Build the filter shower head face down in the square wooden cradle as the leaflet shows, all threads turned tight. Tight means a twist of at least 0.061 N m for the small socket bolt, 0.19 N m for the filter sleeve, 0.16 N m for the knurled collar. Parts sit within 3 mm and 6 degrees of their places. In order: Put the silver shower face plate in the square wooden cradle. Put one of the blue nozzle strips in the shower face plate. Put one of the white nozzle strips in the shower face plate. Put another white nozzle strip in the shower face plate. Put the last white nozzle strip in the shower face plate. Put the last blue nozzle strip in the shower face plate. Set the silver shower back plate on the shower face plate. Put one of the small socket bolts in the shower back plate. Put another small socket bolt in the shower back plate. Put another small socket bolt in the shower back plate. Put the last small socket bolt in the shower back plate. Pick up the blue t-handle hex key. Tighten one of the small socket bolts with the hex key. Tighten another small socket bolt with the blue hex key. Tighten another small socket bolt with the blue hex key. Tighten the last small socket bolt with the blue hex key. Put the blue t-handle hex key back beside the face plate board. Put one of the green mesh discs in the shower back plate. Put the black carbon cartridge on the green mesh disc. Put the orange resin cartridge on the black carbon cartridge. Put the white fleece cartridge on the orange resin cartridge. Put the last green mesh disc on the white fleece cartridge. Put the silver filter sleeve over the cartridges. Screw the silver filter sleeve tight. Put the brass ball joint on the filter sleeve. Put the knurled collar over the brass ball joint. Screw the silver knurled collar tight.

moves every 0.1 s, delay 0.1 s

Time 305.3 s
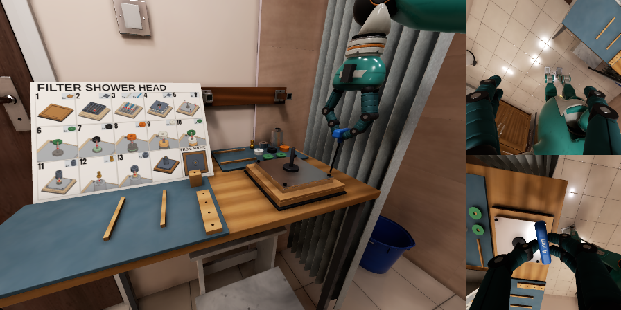C522 R563528343500600500553500415010t500487645i512513646m488515646e624484302 L426469225500600500562500578126t500575645i512426647m488426647e405434157 E448522

R500501500
hold
hold
R500501500
R500502500
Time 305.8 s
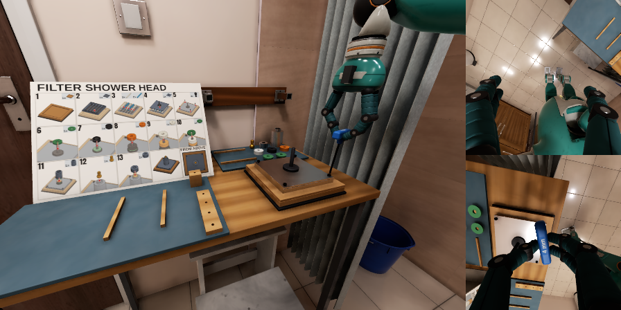C522 R563528343499600501554501416010t500487645i512513646m488515646e624484302 L426469225500600500562500578126t500575645i512426647m488426647e405434157 E448522

R500503500
R500503500
R500502500
hold
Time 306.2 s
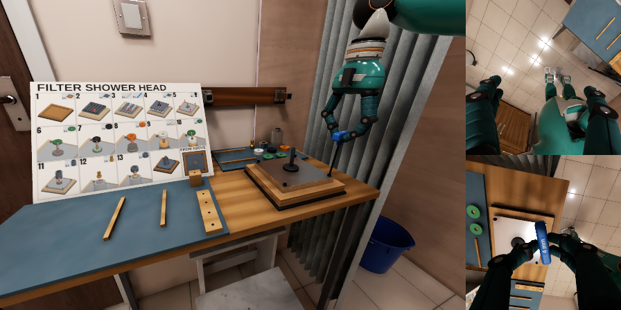C522 R563529343500600501554501416010t500487645i512513646m488515646e624484301 L426469225500600500562500578126t500575645i512426647m488426647e405434157 E448522

hold
R500500499499524500500
R500500499499547500500
R499500498499556500500e499497501
